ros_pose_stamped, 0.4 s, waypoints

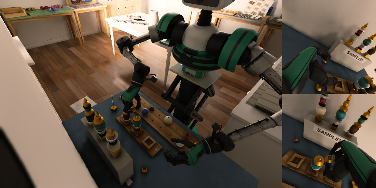R 495 -13 150, 4 26 -97, 100 -2 3, 10, tips 17 29 106, 19 64 108, 6 45 62, -10 43 56, -22 42 51. L 485 228 113, 32 -89 -33, -94 -34 1, 64, tips 15 -7 125, 24 -86 126, 6 -86 125, -10 -40 66, -21 -39 60. Base. Camera 797 381 702, -50 -56 -66, -75 66 1
right_pose: {position: {x: 0.4949, y: -0.0129, z: 0.1504}, orientation: {x: -0.706, y: -0.696, z: -0.104, w: 0.079}}
right_gripper: {position: 0.0101}
right_thumb: {thumb_x: 0.0174, thumb_y: 0.0294, thumb_z: 0.1064}
right_index: {index_x: 0.0189, index_y: 0.0641, index_z: 0.1075}
right_middle: {middle_x: 0.0062, middle_y: 0.0450, middle_z: 0.0625}
right_ring: {ring_x: -0.0101, ring_y: 0.0434, ring_z: 0.0556}
right_little: {little_x: -0.0219, little_y: 0.0417, little_z: 0.0505}
left_pose: {position: {x: 0.4850, y: 0.2284, z: 0.1128}, orientation: {x: 0.668, y: -0.466, z: 0.474, w: 0.335}}
left_gripper: {position: 0.0636}
left_thumb: {thumb_x: 0.0153, thumb_y: -0.0073, thumb_z: 0.1246}
left_index: {index_x: 0.0241, index_y: -0.0861, index_z: 0.1256}
left_middle: {middle_x: 0.0064, middle_y: -0.0858, middle_z: 0.1254}
left_ring: {ring_x: -0.0097, ring_y: -0.0402, ring_z: 0.0657}
left_little: {little_x: -0.0209, little_y: -0.0393, little_z: 0.0595}
base: {forward: 0.0000, left: 0.0000, turn_left: 0.000}

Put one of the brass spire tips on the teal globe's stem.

right_pose: {position: {x: 0.4942, y: -0.0134, z: 0.1471}, orientation: {x: -0.703, y: -0.698, z: -0.104, w: 0.084}}
right_gripper: {position: 0.0000}
right_thumb: {thumb_x: 0.0184, thumb_y: 0.0344, thumb_z: 0.1034}
right_index: {index_x: 0.0190, index_y: 0.0581, index_z: 0.1045}
right_middle: {middle_x: 0.0062, middle_y: 0.0450, middle_z: 0.0624}
right_ring: {ring_x: -0.0103, ring_y: 0.0437, ring_z: 0.0555}
right_little: {little_x: -0.0215, little_y: 0.0417, little_z: 0.0505}
left_pose: {position: {x: 0.4851, y: 0.2284, z: 0.1126}, orientation: {x: 0.669, y: -0.465, z: 0.473, w: 0.335}}
left_gripper: {position: 0.0637}
left_index: {index_x: 0.0240, index_y: -0.0862, index_z: 0.1256}
left_middle: {middle_x: 0.0064, middle_y: -0.0864, middle_z: 0.1259}
left_ring: {ring_x: -0.0097, ring_y: -0.0402, ring_z: 0.0653}
left_little: {little_x: -0.0214, little_y: -0.0392, little_z: 0.0589}
base: {forward: 0.0002, left: 0.0001, turn_left: 0.000}
